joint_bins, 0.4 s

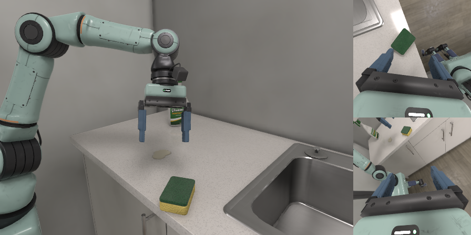R joints -14 4 -2 83 30 88 116, 310 -56 1165, -13 77 -62, 92 -14 -36, 94. L joints 23 -7 -26 87 13 80 101, 220 473 1059, 29 -25 -93, -43 -90 11, 94. Torso joints 274. Camera 600 220 1255, -76 58 -31, 61 79 -1

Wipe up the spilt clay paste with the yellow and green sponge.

128 128 128 128 128 128 128 255 156 174 109 102 184 160 37 255 128
